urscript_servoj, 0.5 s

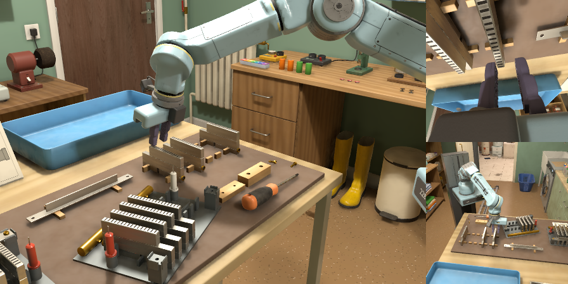R joints 14 60 22 55 -50 68 -151, 773 -86 108, 19 -14 -97, 60 80 0, 21. Torso joints 582. Base. Camera 616 791 476, 4 -92 -40, -100 -5 1
servoj([0.2400, 1.0504, 0.3760, 0.9658, -0.8666, 1.1788, -2.6384])
rq_move(181)
set_torso([0.582])
set_base([0.000, 0.000, 0.0000])

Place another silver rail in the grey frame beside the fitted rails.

servoj([0.2529, 1.0744, 0.3693, 0.9449, -0.8659, 1.1728, -2.6456])
set_base([0.000, 0.000, 0.0004])
